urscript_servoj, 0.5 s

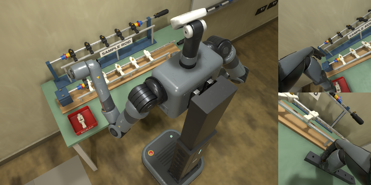R joints -26 32 -19 112 -6 -47 47, 397 -322 44, -1 0 -100, 97 -24 -1, 7, tips 17 33 124, 24 56 124, 6 56 125, -13 40 67. L joints 8 21 13 137 24 -109 8, 468 337 372, 0 0 -100, -100 0 0, 96, tips 17 13 122, 29 -106 123, 6 -107 125, -18 -107 121. Torso joints 833. Base. Camera -323 515 1390, 44 -30 -85, -63 -78 -4
servoj([-0.4591, 0.5628, -0.3303, 1.9497, -0.0995, -0.8286, 0.8149]) # right
rq_move(236) # right
set_thumb([0.017, 0.033, 0.124]) # right
set_index([0.024, 0.056, 0.124]) # right
set_middle([0.006, 0.056, 0.125]) # right
set_ring([-0.013, 0.040, 0.067]) # right
servoj([0.1451, 0.3579, 0.2267, 2.3867, 0.4195, -1.8969, 0.1454]) # left
rq_move(0) # left
set_thumb([0.017, 0.013, 0.122]) # left
set_index([0.029, -0.106, 0.123]) # left
set_middle([0.006, -0.107, 0.125]) # left
set_ring([-0.018, -0.107, 0.121]) # left
set_torso([0.833])
set_base([0.000, 0.000, 0.0000])

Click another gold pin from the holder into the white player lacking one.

servoj([-0.4652, 0.5792, -0.3253, 1.9803, -0.0807, -0.8452, 0.8048]) # right
rq_move(255) # right
set_thumb([0.018, 0.043, 0.120]) # right
set_index([0.024, 0.053, 0.122]) # right
set_middle([0.006, 0.051, 0.122]) # right
set_ring([-0.013, 0.041, 0.061]) # right
